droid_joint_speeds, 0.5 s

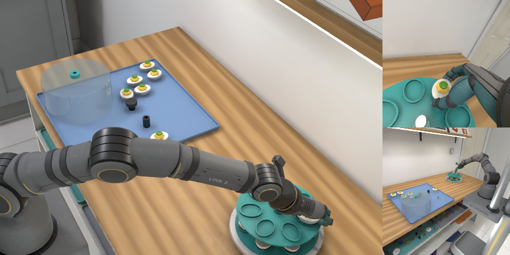R joints 42 57 22 63 -14 22 35, 650 -275 90, 32 33 -89, 64 -77 -6, 49, tips 13 8 105, 20 69 105, 5 69 105. Torso joints 587. Base. Camera 11 -833 1021, 38 67 -64, 87 -50 0

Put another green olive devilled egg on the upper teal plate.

[0.00, -0.05, 0.01, 0.00, 0.01, 0.05, 0.00, 0.24, 0.001, -0.007, 0.000, 0.000, 0.006, 0.000, 0.000, 0.006, 0.000, 0.000, 0.000, 0.000, 0.000]
